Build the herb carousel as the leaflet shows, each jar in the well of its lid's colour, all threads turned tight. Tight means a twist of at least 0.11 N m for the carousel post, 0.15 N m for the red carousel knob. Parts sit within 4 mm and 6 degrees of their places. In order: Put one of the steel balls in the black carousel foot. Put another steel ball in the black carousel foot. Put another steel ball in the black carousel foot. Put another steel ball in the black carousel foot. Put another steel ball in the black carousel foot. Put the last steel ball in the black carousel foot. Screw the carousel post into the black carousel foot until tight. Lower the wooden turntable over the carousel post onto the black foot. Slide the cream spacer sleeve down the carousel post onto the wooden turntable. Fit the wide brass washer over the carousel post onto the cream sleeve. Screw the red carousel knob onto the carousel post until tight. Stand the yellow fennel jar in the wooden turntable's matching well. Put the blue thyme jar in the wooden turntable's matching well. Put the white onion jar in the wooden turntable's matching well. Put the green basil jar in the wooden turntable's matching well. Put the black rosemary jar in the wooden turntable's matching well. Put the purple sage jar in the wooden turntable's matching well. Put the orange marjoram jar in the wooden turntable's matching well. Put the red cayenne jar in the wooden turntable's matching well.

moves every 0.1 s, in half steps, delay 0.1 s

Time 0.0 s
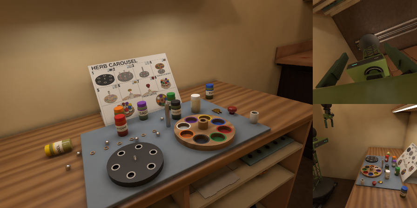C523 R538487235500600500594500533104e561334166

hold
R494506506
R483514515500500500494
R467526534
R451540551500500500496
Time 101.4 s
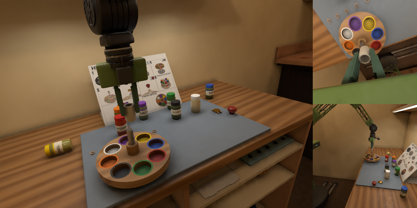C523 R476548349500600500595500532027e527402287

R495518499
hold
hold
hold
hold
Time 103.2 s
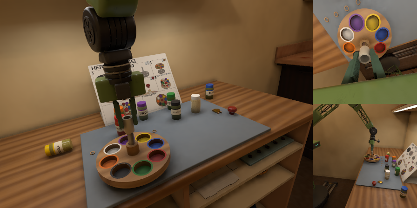C523 R474557349500600500595500532027e523407289

R500510500
R500522500
R500538500
R500544500
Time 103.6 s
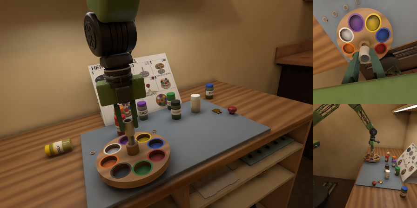C523 R474560349500600500595500532027e522408290

R500536500
R500522500
R500510500
R500504500
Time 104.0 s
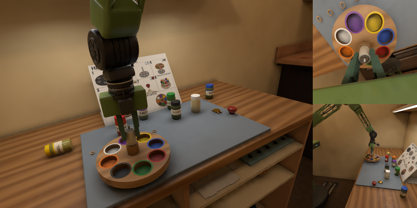C523 R474567349500600500595500532027e520413292

hold
hold
hold
R500502500500500500510
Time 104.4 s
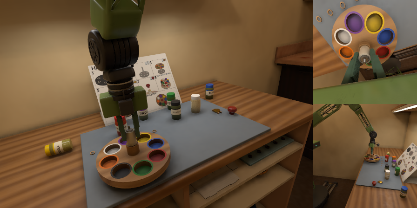C523 R474567349500600500595500532027e520413292

R500502500500500500509
hold
hold
hold
hold
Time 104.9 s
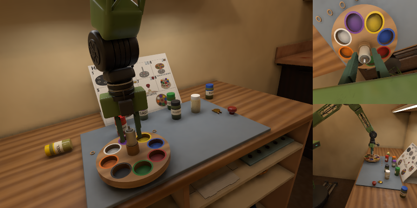C523 R474567349500600500595500532036e520414292

R500482500
R500462500
R503432501
R506416506
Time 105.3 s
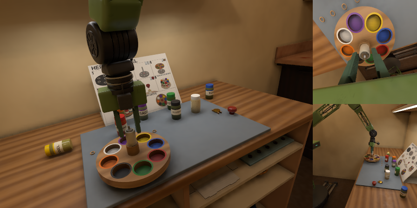C523 R474561349500600500595500532036e521411291

R524424521
R544452539
R562494556
R573520563
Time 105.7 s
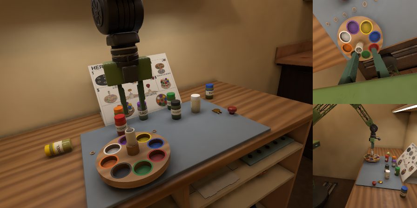C523 R481548355500600500595500532036e528402289

R578534567
R579536569500500500503
R579536569
R578536567
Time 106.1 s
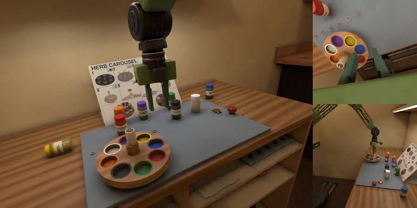C523 R500556371500600500595500532039e540409302

R578538567
R578536567
R578536567
R578536567
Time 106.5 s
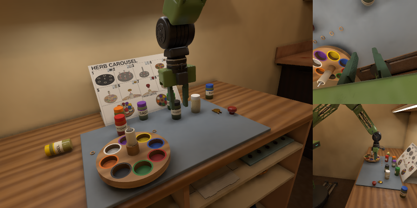C523 R515563384500600499595500532039e548415311

R578536567
R578536567
R578536567
R579536569502500499503
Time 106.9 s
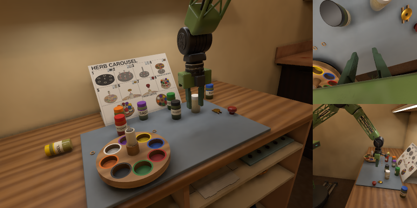C523 R531571399500600499595500532039e558424321

R579536569
R578536567
R576536564
R571532560
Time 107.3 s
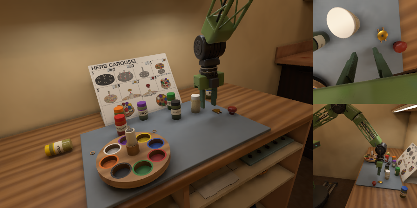C523 R548578414500600500595500532042e569435331

R554524547
R535516530
R515508514
hold
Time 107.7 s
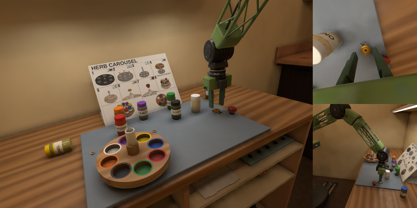C523 R558583423500600500595500532042e577444336

hold
hold
R501512497
R500524493
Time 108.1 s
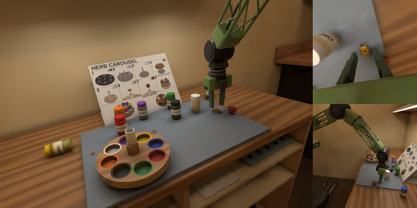C523 R559583423500600500595500532042e577445337

R501530495
R501528497
R500518500
hold
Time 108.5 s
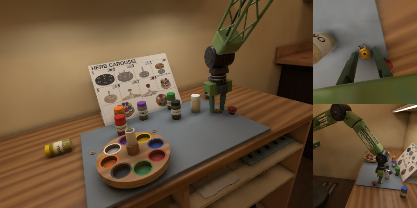C523 R559589422500600500595500532042e577448338

hold
hold
R500502500500500500460
R500500500500500500460
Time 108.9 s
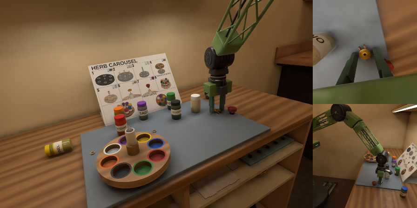C523 R559590422500600500595500532042e577448338

R500500500500500500460
R500500500500500500466
hold
hold
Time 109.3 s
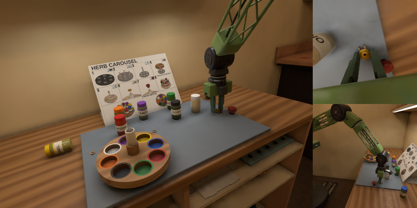C523 R559590422500600500595500532029e577449338

hold
hold
R499484498
R495470496
R479464480
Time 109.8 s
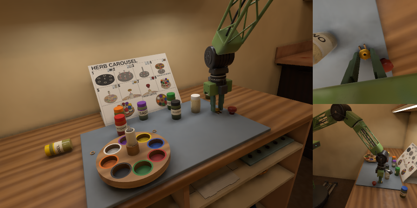C523 R558587422500600500595500532028e577448338

R458470465
R438470448
R428468438
R423470434
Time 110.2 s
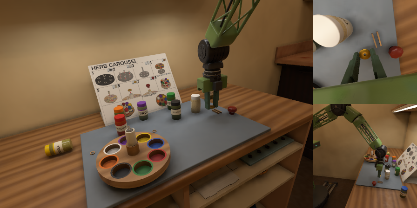C523 R548581413500600500595500532028e572439333

R423470434
R423470434
R423470434
R423470434
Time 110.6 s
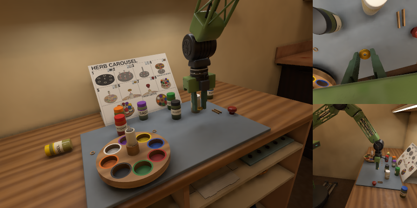C523 R532574399500600501595500532028e560428324

R423470434
R423470434
R422470433
R423470434
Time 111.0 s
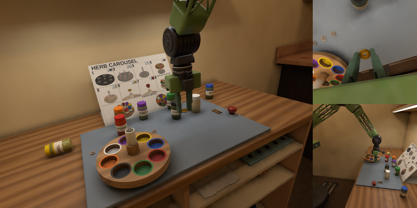C523 R515568384500600500595500532028e550420315

R423468434
R423470434
R423470434
R423470434
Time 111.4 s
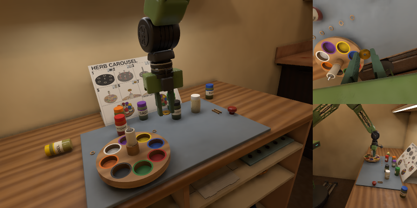C523 R499561370500600500595500532028e539412304

R423470434
R423470434
R427474437
R440484450
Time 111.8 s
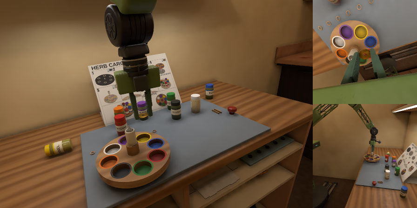C523 R482555355500600500595500532028e529407293

R457494463
R477510481
R491524494
R498520501
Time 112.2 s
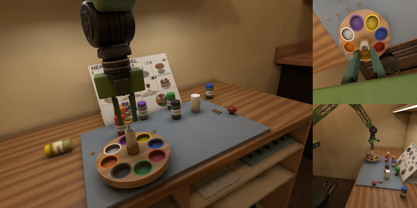C523 R474555348500600500595500532028e523405288

hold
hold
hold
hold
R499502498
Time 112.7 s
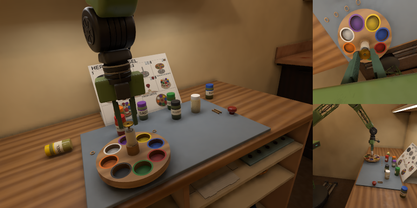C523 R474557349500600500595500532028e523407289

R499506498
R500508500
R500506500
R500506500
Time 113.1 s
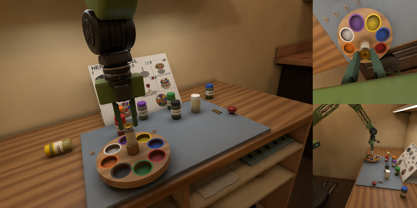C523 R474558349500600500595500532028e522408289

R500506500
R500500500
hold
hold
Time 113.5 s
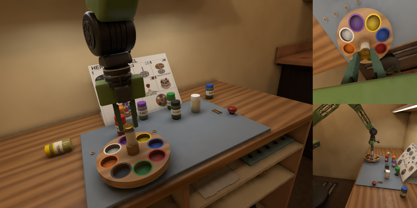C523 R474558349500600500595500532028e522408289

hold
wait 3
R500502500
R500504500
R500506500
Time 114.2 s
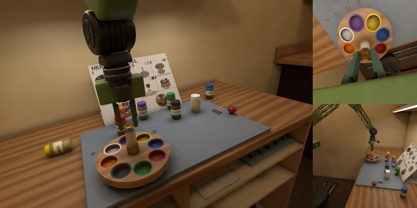C523 R474558349500600500595500532028e522408289

hold
hold
R500502500
R500504500
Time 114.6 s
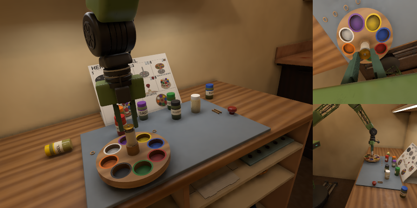C523 R474559349500600500595500532028e522408289

R500504500
R500504500
R500504500
R500506500
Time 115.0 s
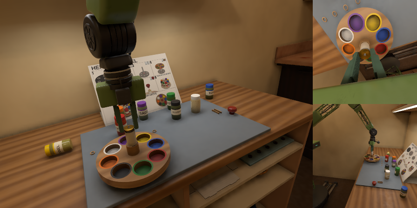C523 R474560349500600500595500532028e522409290

R500504500
R500504500
R500504500
R500506500
hold
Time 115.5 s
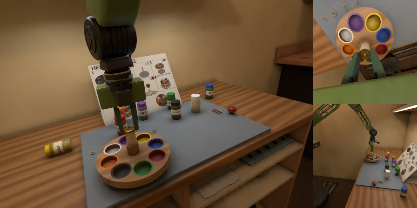C523 R474561349500600500595500532028e522410290

R500504500
hold
R499504498
hold
R499504503
R501504502
R502506499
hold
R503504498
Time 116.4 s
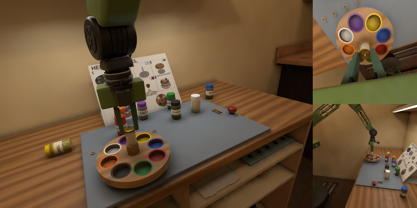C523 R474561349500600500595500532028e522410290

R502504496
R500504496
R498504497
R498506497498500501500
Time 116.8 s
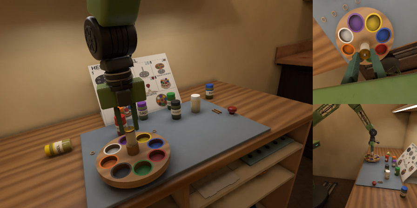C523 R474561349500600501595500532028e522409290

R497506495
R496504498
R495504499
hold
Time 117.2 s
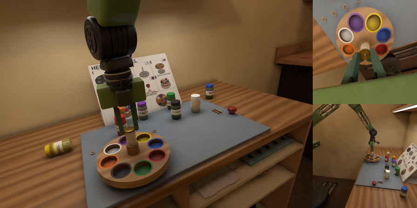C523 R474561349500600500595500532028e522410290

R496506500
hold
R497504502
R498504504
hold
R501504502
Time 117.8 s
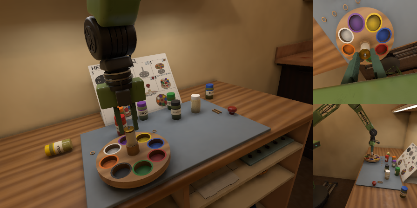C523 R474561349500600500595500532028e522410290

hold
R503504501
R504504500
R506506499
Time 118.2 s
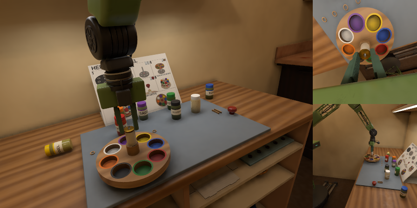C523 R474561349499600500595501532028e522410290

R502504496
R504504495
R503506493
hold
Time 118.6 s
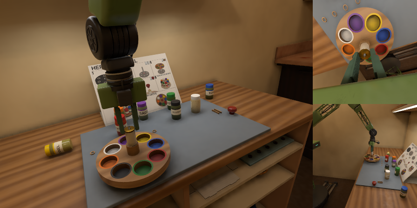C523 R474561349499600500595501532028e522409290

R502504492
R501506495
R499506498
R498506501
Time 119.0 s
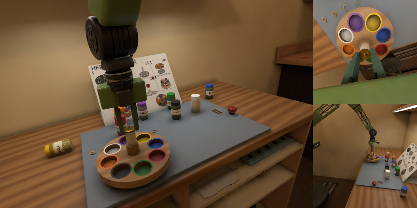C523 R474561348499600501595501532028e522409290

R498504501
hold
R499506503
hold
R501504502
R498504501
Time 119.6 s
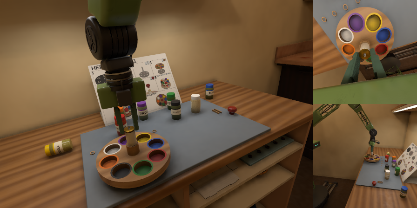C523 R474561349499600500595501532028e522410290

R496504500
hold
hold
R496504500
R493504500
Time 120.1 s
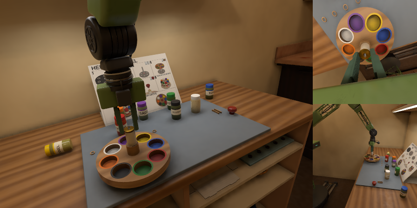C523 R474561349500600500595500532028e522410290

R492504502
R500500500500500500500
R500500500
hold
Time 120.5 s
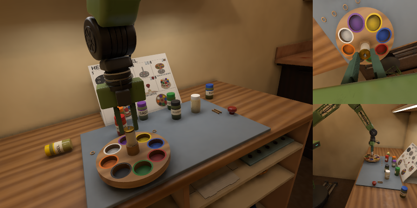C523 R474561349500600500595500532028e521410290

hold
hold
R497500499500500500510
hold
hold
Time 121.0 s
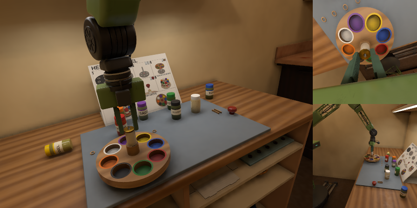C523 R474561349500600500595500532032e521410290

hold
hold
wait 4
R501500502
hold
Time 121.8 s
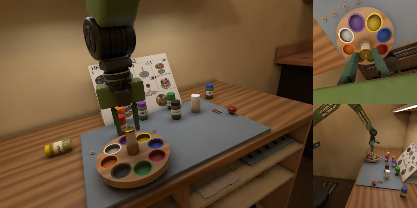C523 R474561349500600500595500532038e521410290

hold
hold
R502486499500494500500
R504472500500486500500
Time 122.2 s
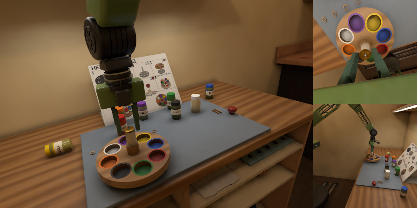C523 R474561349500600500595500532038e521410290

R514454508500474500500
R529452520500462500500
R552470536500454500500
R574498549500452500503
